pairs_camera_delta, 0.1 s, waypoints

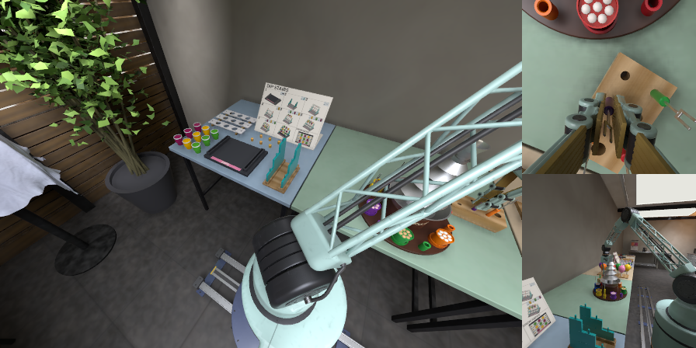R 875 116 700, -1 68 73, 24 -71 66, 11. Base. Camera 1443, 0 -68 -73

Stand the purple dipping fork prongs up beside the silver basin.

position x=-4 y=-33 z=-39 rotation rx=+0.3 ry=+0.1 rz=+0.0 grip=-11
